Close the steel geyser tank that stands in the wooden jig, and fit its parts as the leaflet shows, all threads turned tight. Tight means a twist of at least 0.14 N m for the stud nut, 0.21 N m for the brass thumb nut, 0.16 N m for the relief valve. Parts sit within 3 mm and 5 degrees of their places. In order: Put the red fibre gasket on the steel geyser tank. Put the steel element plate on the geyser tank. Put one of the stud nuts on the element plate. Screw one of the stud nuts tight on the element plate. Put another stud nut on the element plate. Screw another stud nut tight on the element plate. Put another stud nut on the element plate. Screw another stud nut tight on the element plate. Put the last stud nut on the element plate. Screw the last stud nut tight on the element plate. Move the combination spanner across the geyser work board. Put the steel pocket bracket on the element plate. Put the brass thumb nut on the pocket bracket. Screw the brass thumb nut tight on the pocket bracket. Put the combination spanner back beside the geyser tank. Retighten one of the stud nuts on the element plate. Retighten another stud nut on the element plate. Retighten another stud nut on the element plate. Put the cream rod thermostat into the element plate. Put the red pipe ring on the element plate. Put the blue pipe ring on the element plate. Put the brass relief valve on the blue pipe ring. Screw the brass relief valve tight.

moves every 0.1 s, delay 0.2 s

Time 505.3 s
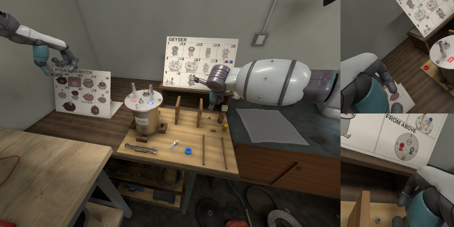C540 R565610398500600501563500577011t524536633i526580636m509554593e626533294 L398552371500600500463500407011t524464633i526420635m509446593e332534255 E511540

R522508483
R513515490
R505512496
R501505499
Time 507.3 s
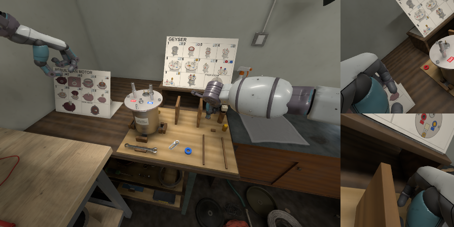C540 R563631399500600500563501578011t524536633i526580636m509554593e623543297 L398552370500600500463500407011t524464633i526420635m509446593e332534255 E511540

R500498500
R500487500
R500473500
R501459499
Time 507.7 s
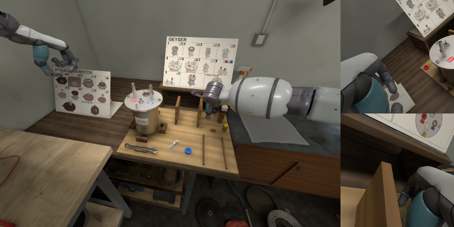C540 R563630399500600500563500578011t524536633i526580636m509554593e623543297 L398552371500600500463500407011t524464633i526420635m509446593e332534255 E511540

R503450497
R508448493
R512453489e514473486
R520470484
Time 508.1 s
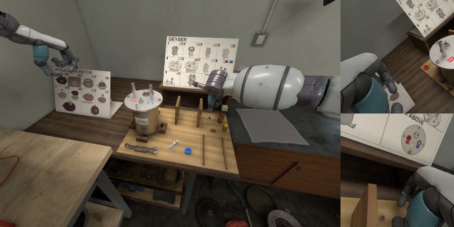C540 R564615399500600500563500578011t524536633i526580636m509554593e625536295 L398552370500600500463500407011t524464633i526420635m509446593e332534255 E511540

R525489480
R522508483
R514515490
R506512496
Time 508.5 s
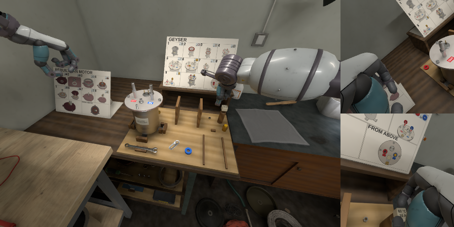C540 R572602391500600500563500578011t524536633i526580636m509554593e635529286 L398552371500600500463500407011t524464633i526420635m509446593e332534256 E511540

hold
hold
R499500500
R500498500
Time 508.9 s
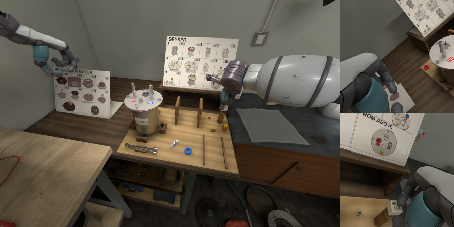C540 R575606389500600500563500578011t524536633i526580636m509554593e636530285 L398552370500600500463500407011t524464633i526420635m509446593e332534255 E511540

R500487500
R500473500
R500459500
R500450499
